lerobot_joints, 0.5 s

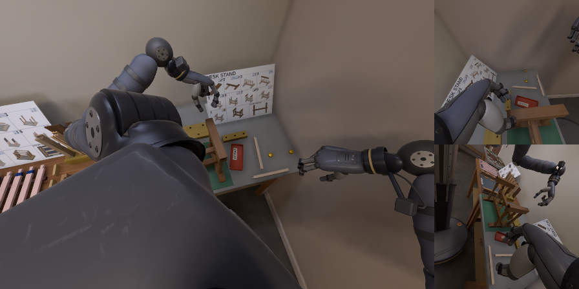R joints 51 21 -55 98 88 -89 -56, 420 1 326, -1 2 -100, -51 86 3, 47, tips 15 16 124, 23 78 125, 6 78 125, -10 40 66, -21 39 59. L joints -39 43 55 127 87 -83 5, 300 402 358, -11 -41 -90, -99 6 9, 38, tips 15 -20 124, 24 -73 125, 6 -73 126, -10 -40 66, -22 -39 60. Torso joints 912. Base. Head 54 61. Camera 88 53 802, 28 39 -88, 81 -59 0
{"right_j1.pos": 51.4, "right_j2.pos": 21.3, "right_j3.pos": -54.7, "right_j4.pos": 98.0, "right_j5.pos": 88.3, "right_j6.pos": -89.5, "right_j7.pos": -55.9, "right_grip.pos": 49, "right_thumb_x.pos": 14.8, "right_thumb_y.pos": 15.7, "right_thumb_z.pos": 124.3, "right_index_x.pos": 23.4, "right_index_y.pos": 77.6, "right_index_z.pos": 125.1, "right_middle_x.pos": 5.7, "right_middle_y.pos": 77.6, "right_middle_z.pos": 125.3, "right_ring_x.pos": -10.3, "right_ring_y.pos": 40.2, "right_ring_z.pos": 65.8, "right_little_x.pos": -21.3, "right_little_y.pos": 39.1, "right_little_z.pos": 59.4, "left_j1.pos": -39.3, "left_j2.pos": 42.7, "left_j3.pos": 55.2, "left_j4.pos": 127.0, "left_j5.pos": 87.4, "left_j6.pos": -82.5, "left_j7.pos": 5.1, "left_grip.pos": 39, "left_thumb_x.pos": 14.6, "left_thumb_y.pos": -20.2, "left_thumb_z.pos": 124.2, "left_index_x.pos": 24.0, "left_index_y.pos": -72.9, "left_index_z.pos": 124.9, "left_middle_x.pos": 6.3, "left_middle_y.pos": -73.3, "left_middle_z.pos": 125.5, "left_ring_x.pos": -9.9, "left_ring_y.pos": -40.3, "left_ring_z.pos": 65.8, "left_little_x.pos": -21.6, "left_little_y.pos": -39.3, "left_little_z.pos": 59.6, "t1.pos": 911.6, "forward.pos": 0.0, "left.pos": 0.0, "turn_left.pos": 0.0, "pan.pos": 53.8, "tilt.pos": 61.2}

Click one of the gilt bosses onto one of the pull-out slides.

{"right_j1.pos": 51.4, "right_j2.pos": 21.4, "right_j3.pos": -54.7, "right_j4.pos": 98.0, "right_j5.pos": 88.3, "right_j6.pos": -89.5, "right_j7.pos": -55.9, "right_grip.pos": 49, "right_thumb_x.pos": 15.5, "right_thumb_y.pos": 15.3, "right_thumb_z.pos": 124.3, "right_index_x.pos": 23.4, "right_index_y.pos": 77.6, "right_index_z.pos": 125.1, "right_middle_x.pos": 5.3, "right_middle_y.pos": 78.0, "right_middle_z.pos": 125.3, "right_ring_x.pos": -10.4, "right_ring_y.pos": 40.1, "right_ring_z.pos": 65.9, "right_little_x.pos": -21.6, "right_little_y.pos": 39.1, "right_little_z.pos": 58.7, "left_j1.pos": -23.1, "left_j2.pos": 63.2, "left_j3.pos": 26.3, "left_j4.pos": 130.2, "left_j5.pos": 67.7, "left_j6.pos": -73.8, "left_j7.pos": 51.6, "left_grip.pos": 40, "left_thumb_x.pos": 14.8, "left_thumb_y.pos": -19.9, "left_thumb_z.pos": 124.2, "left_index_x.pos": 24.1, "left_index_y.pos": -73.1, "left_index_z.pos": 124.9, "left_middle_x.pos": 6.3, "left_middle_y.pos": -73.8, "left_middle_z.pos": 125.5, "left_ring_x.pos": -9.7, "left_ring_y.pos": -40.2, "left_ring_z.pos": 65.3, "left_little_x.pos": -21.1, "left_little_y.pos": -39.1, "left_little_z.pos": 58.9, "t1.pos": 911.6, "forward.pos": 0.0, "left.pos": 0.0, "turn_left.pos": 0.0, "pan.pos": 53.8, "tilt.pos": 61.2}
